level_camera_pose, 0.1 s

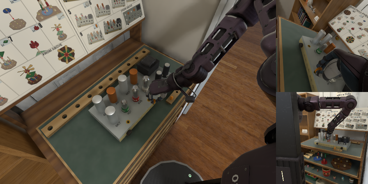R 64 504 301, -11 99 0, -99 -11 5, 6, tips 13 27 104, 21 45 106, 5 47 106, -9 36 47, -18 35 43. Base. Camera 614, -1 83 56, 100 1 0
R516626325489599500401489505006t500500500i500500500m500500500r500500500l500500500 B500500500

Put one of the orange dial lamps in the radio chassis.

R510625321490599498401489489000t501515495i498493497m500493497
